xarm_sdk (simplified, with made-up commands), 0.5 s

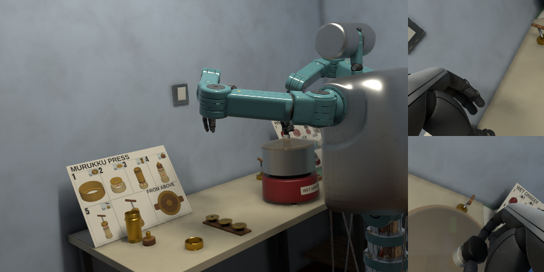R 422 -54 272, 0 0 -100, 83 -55 0, 18, tips 16 24 107, 17 69 108, 6 45 63. L 579 217 326, 0 1 -100, -91 42 1, 34, tips 15 -22 125, 24 -72 125, 6 -71 126. Base. Camera -634 1283 528, 76 -64 -14, -65 -75 -10
right.set_servo_cartesian([421.8, -54.3, 271.8, -179.7, -0.1, 56.6])
right.set_gripper_position(161)
right.move_thumb(15.7, 24.0, 106.6)
right.move_index(17.0, 69.1, 107.8)
right.move_middle(6.4, 45.2, 63.2)
left.set_servo_cartesian([578.8, 217.1, 326.2, 179.6, 0.3, -114.9])
left.set_gripper_position(305)
left.move_thumb(15.0, -21.9, 124.8)
left.move_index(24.0, -71.6, 125.4)
left.move_middle(6.2, -71.1, 125.7)
base.move(0.0, 0.0, 0.0)

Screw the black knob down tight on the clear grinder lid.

right.set_servo_cartesian([425.3, -53.2, 270.4, -179.6, 0.0, 104.0])
right.set_gripper_position(234)
right.move_thumb(13.9, 16.9, 106.7)
right.move_index(15.9, 76.3, 107.8)
right.move_middle(6.4, 44.2, 66.2)
left.set_servo_cartesian([579.4, 216.7, 326.4, 179.6, 0.3, -114.9])
left.move_thumb(14.8, -22.1, 124.8)
left.move_index(24.0, -71.7, 125.4)
left.move_middle(6.3, -71.2, 125.7)
base.move(0.0, 0.1, 0.0)
